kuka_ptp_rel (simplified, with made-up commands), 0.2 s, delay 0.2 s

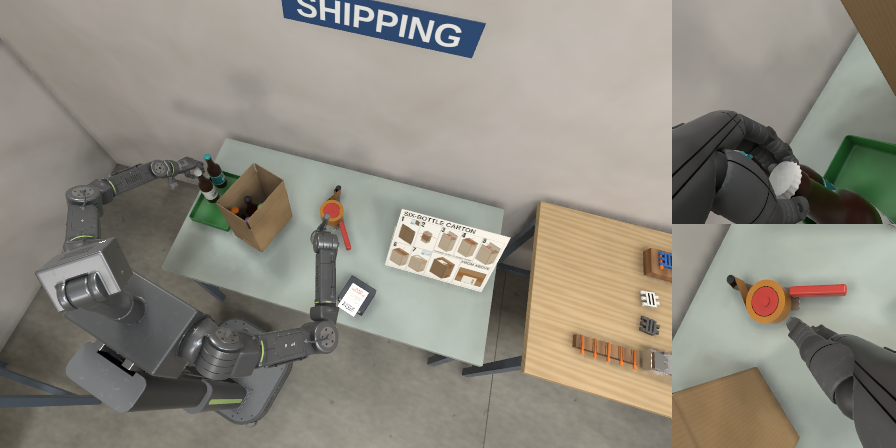R joints 35 36 -40 88 66 -61 109, 578 -123 1060, 15 93 -35, 38 -38 -84, 25, tips 46 87 63, 22 120 81, 4 129 86, -15 122 82, -34 103 72. L joints 53 58 -84 61 126 -15 -49, 588 419 964, 17 -5 -98, -94 29 -18, 21, tips 13 -23 104, 21 -57 105, 5 -57 105, -8 -34 51, -18 -33 46. Torso joints 931. Base. Camera 126 -495 2370, 35 19 -91, 49 -87 0

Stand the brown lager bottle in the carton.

R: PTP_REL {A1 -0.04, A2 0.05, A3 0.02, A4 0.07, A5 0.01, A6 0.01, A7 0.01}
L: PTP_REL {A1 2.12, A2 1.16, A3 -2.37, A4 1.93, A5 -1.51, A6 0.46, A7 2.90}
L: GRIP(6.2)
L: SET_ring({ring_x 0.1, ring_y -0.9, ring_z -1.6})
L: SET_little({little_x -0.2, little_y -1.0, little_z -0.6})
